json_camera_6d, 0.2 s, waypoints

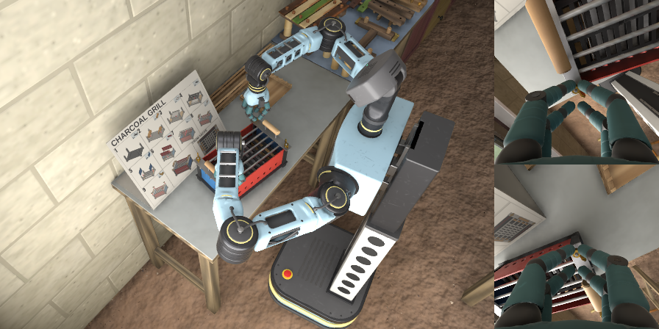R 31 -184 1578, -2 56 83, 93 -28 22, 3, tips 19 -10 131, 19 9 131, -19 10 131, -19 -10 131. L -57 62 1408, -3 56 83, 92 -30 23, 2, tips 19 9 131, 19 -9 131, -19 -10 131, -19 9 131. Base. Camera 2157, 3 -56 -83
{"right": {"position": [0.031, -0.184, 1.578], "rotation": [-0.358, -0.778, 0.516, 0.933, -0.284, 0.220], "gripper": 0.003, "thumb": [0.019, -0.010, 0.131], "index": [0.019, 0.009, 0.131], "middle": [-0.019, 0.010, 0.131], "ring": [-0.019, -0.010, 0.131]}, "left": {"position": [-0.057, 0.062, 1.408], "rotation": [-0.381, -0.771, 0.510, 0.924, -0.302, 0.235], "gripper": 0.002, "thumb": [0.019, 0.009, 0.131], "index": [0.019, -0.009, 0.131], "middle": [-0.019, -0.010, 0.131], "ring": [-0.019, 0.009, 0.131]}, "base": [0.000, 0.000, 0.000]}

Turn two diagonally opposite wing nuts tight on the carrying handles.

{"right": {"position": [0.030, -0.186, 1.576], "rotation": [-0.891, -0.392, 0.232, 0.454, -0.728, 0.513], "gripper": 0.003, "thumb": [0.019, -0.009, 0.131], "index": [0.019, 0.009, 0.131], "middle": [-0.019, 0.010, 0.131], "ring": [-0.019, -0.010, 0.131]}, "left": {"position": [-0.057, 0.061, 1.406], "rotation": [-0.905, -0.365, 0.218, 0.424, -0.744, 0.517], "gripper": 0.003, "thumb": [0.019, 0.009, 0.131], "index": [0.019, -0.009, 0.131], "middle": [-0.019, -0.010, 0.131], "ring": [-0.019, 0.009, 0.131]}, "base": [0.000, 0.000, 0.000]}
